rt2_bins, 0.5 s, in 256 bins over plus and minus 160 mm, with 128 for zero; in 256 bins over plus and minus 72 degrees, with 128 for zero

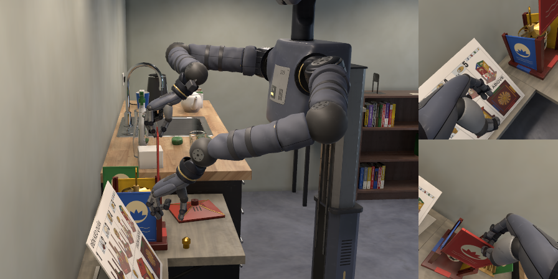R 503 -49 359, 9 -1 -100, 98 -17 9, 0, tips 14 39 124, 23 54 125, 6 54 125, -10 43 56, -22 42 51. L 521 250 203, -7 -12 -99, -87 50 0, 44, tips 15 -17 124, 23 -76 126, 6 -77 126, -10 -40 66, -22 -39 59. Base. Camera 771 1583 735, -25 -94 -23, -97 26 1

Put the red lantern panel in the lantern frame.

0 128 128 119 128 128 128 255 128 128 128 128 128 128 128 128 128 128 128 128 128 128 128 128 128 128 128 128 128 139 128 128 128 128 128 128 128 128 128 128 128 128 128 128 128 128 128 128
